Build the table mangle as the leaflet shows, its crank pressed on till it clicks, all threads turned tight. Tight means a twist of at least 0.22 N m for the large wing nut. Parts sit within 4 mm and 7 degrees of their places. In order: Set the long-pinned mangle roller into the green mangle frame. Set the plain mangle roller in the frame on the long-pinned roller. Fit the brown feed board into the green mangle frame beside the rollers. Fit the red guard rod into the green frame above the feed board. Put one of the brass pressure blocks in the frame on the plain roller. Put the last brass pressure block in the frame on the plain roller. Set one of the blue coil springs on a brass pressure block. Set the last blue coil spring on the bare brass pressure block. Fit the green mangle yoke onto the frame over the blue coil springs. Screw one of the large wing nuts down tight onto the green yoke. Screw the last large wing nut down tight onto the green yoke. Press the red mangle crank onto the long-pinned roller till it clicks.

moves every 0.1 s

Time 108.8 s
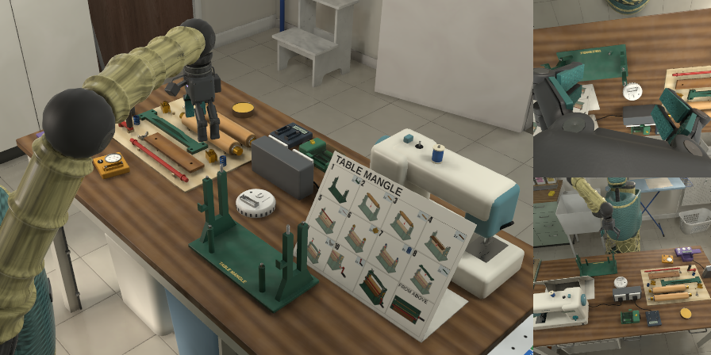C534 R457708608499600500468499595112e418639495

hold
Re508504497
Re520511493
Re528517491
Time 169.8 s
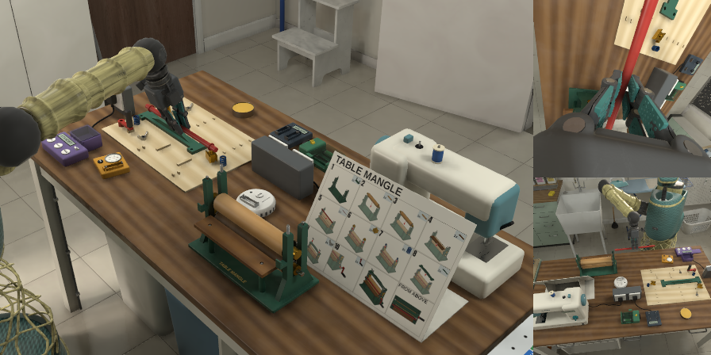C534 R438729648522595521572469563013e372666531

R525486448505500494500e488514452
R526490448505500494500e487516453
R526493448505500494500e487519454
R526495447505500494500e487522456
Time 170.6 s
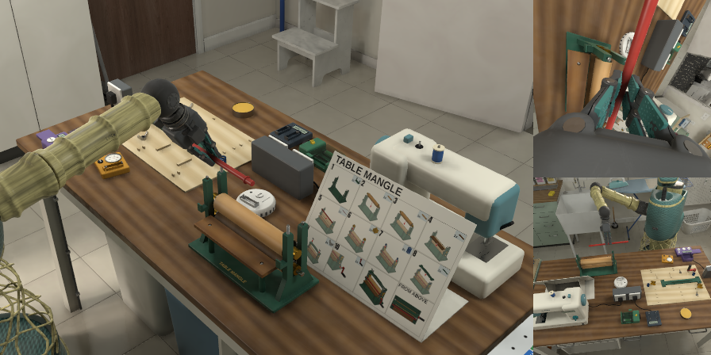C534 R460724603538586535564448557013e360685491

R525497447505500494500e486526468
R526500449505500494500e487527471
R522511455505500494500e489527474
R518523464504500495500e491526478
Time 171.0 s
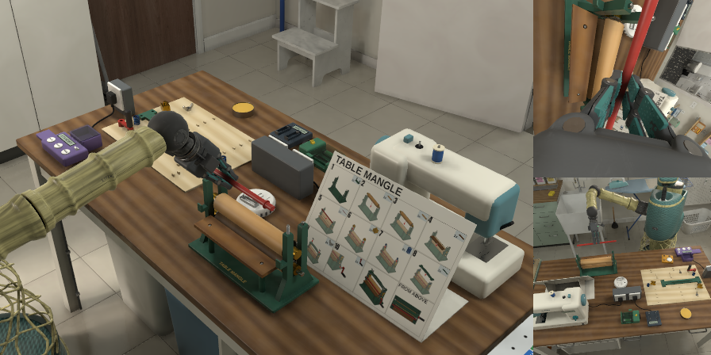C534 R471728578546578543558438552013e355697478

R511535478e495523484
R505542490e498519489
R502544498500501499500e500516492
R500540500e501514494
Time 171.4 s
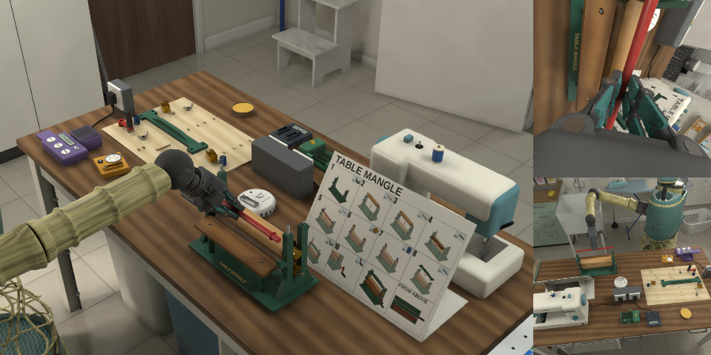C534 R474746573548577543557436551013e354706473

R499529500
R499519501
R499508501
hold
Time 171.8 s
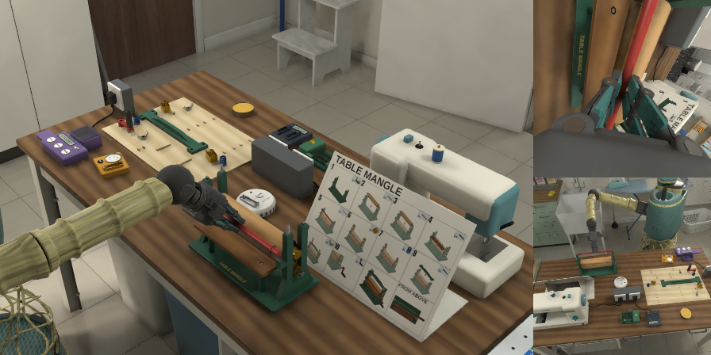C534 R474754573548577543557436551013e354709472

hold
hold
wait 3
R502502504
R505505506
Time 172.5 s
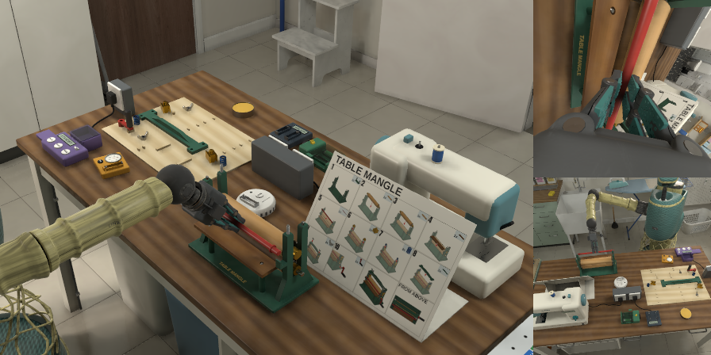C534 R474754574548577543557436551013e355709472

R507510508
R507513507
R505514505
R503512503
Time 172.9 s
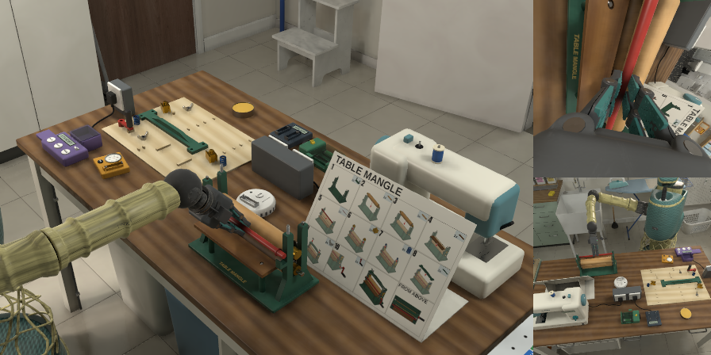C534 R477759577548577543558436551013e358709475

R500509501
R499507501
hold
hold
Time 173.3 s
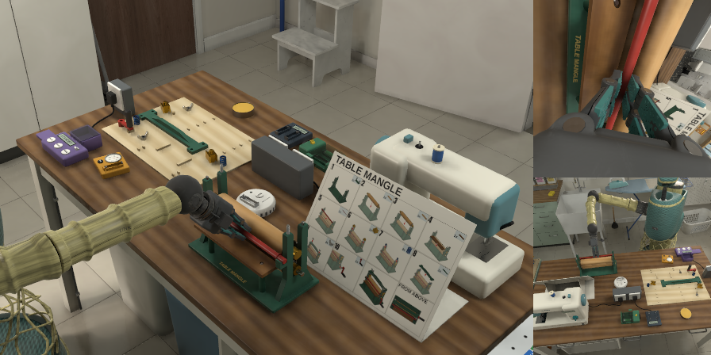C534 R477763577548577543557436551013e359710475

hold
R500499500500500500510
R500500500500500500507
hold
